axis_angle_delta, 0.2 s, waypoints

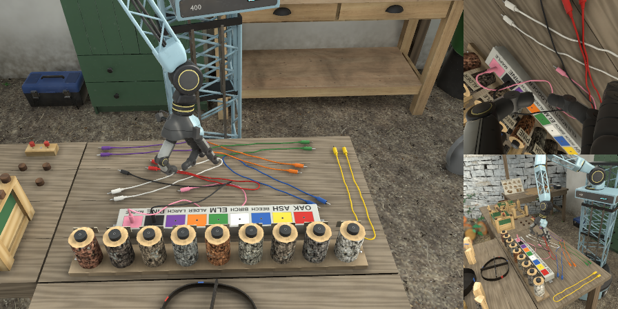R 585 -220 918, 28 -21 -94, -48 82 -33, 22, tips 0 -24 158, 30 122 159, 0 22 160, -30 122 159. Camera 1418 -291 1751, -70 19 -69, 28 96 -1

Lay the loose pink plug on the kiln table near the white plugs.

position: -1.0 0.2 -0.4; rotation: 0.64 0.09 -0.76 20.7; gripper: 2.2; thumb: 0.0 0.0 0.0; index: 0.0 0.3 -0.3; middle: 0.0 0.1 0.0; ring: 0.0 0.3 -0.3
